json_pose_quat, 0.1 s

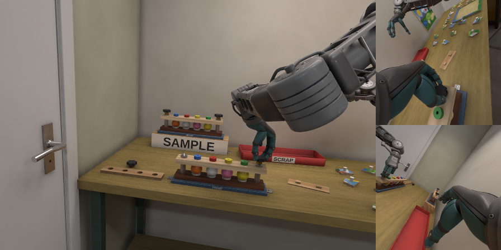R 355 -262 1098, 38 32 -87, 67 55 50, 96, tips 15 -12 123, 21 106 124, 4 106 125, -13 107 122. L 351 200 984, 5 5 -100, 17 98 5, 30, tips 15 -23 124, 23 -68 125, 5 -68 125, -10 -43 56. Base. Camera -74 962 1263, 70 -68 -22, -68 -73 6
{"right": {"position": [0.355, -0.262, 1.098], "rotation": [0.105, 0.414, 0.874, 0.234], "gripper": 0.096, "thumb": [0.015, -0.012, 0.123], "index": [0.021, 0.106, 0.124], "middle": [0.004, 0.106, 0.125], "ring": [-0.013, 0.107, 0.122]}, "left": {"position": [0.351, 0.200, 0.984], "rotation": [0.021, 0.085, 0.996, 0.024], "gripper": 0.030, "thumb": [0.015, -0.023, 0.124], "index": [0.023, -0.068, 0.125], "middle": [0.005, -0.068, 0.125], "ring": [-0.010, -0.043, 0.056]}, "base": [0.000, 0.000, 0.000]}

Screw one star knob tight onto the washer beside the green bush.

{"right": {"position": [0.355, -0.261, 1.097]}, "left": {"position": [0.351, 0.202, 0.986], "rotation": [0.025, 0.089, 0.995, 0.030], "gripper": 0.015, "thumb": [0.017, -0.049, 0.116], "index": [0.022, -0.054, 0.121], "middle": [0.005, -0.055, 0.120]}}
